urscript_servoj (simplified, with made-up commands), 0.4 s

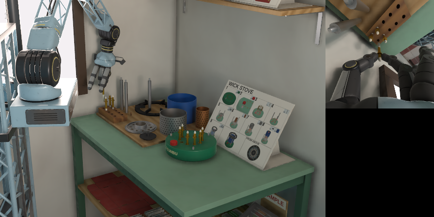R joints -80 46 -14 94 25 47 161, 259 678 979, -15 0 -99, -31 -95 5, 5, tips 0 -16 175, 30 110 169, 0 13 177, -30 111 168. Torso joints 610. Base. Camera 386 -1726 1717, 7 94 -34, 100 -8 1
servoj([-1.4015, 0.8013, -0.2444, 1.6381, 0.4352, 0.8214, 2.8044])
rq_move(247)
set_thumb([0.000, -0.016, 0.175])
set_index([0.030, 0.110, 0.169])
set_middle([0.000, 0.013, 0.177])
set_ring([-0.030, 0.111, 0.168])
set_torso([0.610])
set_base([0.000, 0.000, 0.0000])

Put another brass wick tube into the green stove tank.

servoj([-1.3887, 0.6872, -0.2686, 1.6556, 0.3752, 0.9274, 2.7602])
rq_move(255)
set_thumb([0.000, -0.008, 0.172])
set_index([0.030, 0.099, 0.175])
set_middle([0.000, 0.002, 0.173])
set_ring([-0.030, 0.103, 0.173])
set_base([0.000, 0.000, -0.0002])
